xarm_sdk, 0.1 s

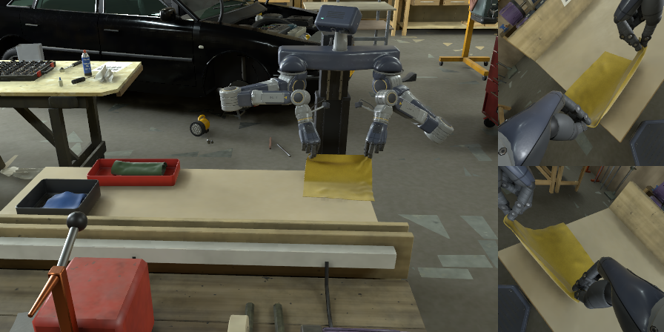R 372 -130 931, -21 2 -98, 93 31 -19, 0, tips 13 41 125, 23 48 125, 4 51 126, -10 43 56, -22 42 51. L 365 102 930, -20 -1 -98, -92 36 18, 0, tips 14 -45 124, 27 -48 125, 6 -51 126, -10 -42 56, -22 -42 51. Base. Camera 2216 -307 1744, -90 -4 -43, -4 100 -1
right.set_servo_cartesian([371.8, -130.1, 931.1, -168.7, -4.7, 107.4])
right.set_gripper_position(0)
right.move_thumb(13.3, 41.1, 124.6)
right.move_index(23.0, 48.4, 125.1)
right.move_middle(4.1, 50.8, 125.5)
right.move_ring(-10.4, 43.3, 55.7)
right.move_little(-21.9, 42.1, 50.8)
left.set_servo_cartesian([365.0, 101.9, 930.3, 169.5, -4.8, -110.5])
left.set_gripper_position(0)
left.move_thumb(14.4, -45.0, 124.1)
left.move_index(26.6, -47.7, 124.7)
left.move_middle(6.4, -50.6, 125.9)
left.move_ring(-10.0, -42.5, 56.1)
left.move_little(-21.7, -41.6, 51.1)
base.move(0.0, 0.0, 0.0)

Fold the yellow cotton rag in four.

right.set_servo_cartesian([380.4, -130.8, 935.6, -167.8, -5.4, 106.8])
right.move_thumb(17.8, 68.0, 112.6)
right.move_index(19.9, 35.1, 119.6)
right.move_middle(5.1, 37.6, 117.9)
right.move_ring(-10.7, 43.0, 55.6)
right.move_little(-21.5, 42.0, 50.8)
left.set_servo_cartesian([383.3, 101.3, 936.9, 168.1, -5.3, -111.3])
left.set_gripper_position(3)
left.move_thumb(17.9, -69.0, 112.0)
left.move_index(20.3, -37.1, 119.7)
left.move_middle(4.7, -37.7, 118.5)
left.move_ring(-10.1, -42.1, 56.1)
left.move_little(-21.1, -40.7, 51.7)
base.move(0.0, -0.1, 0.0)
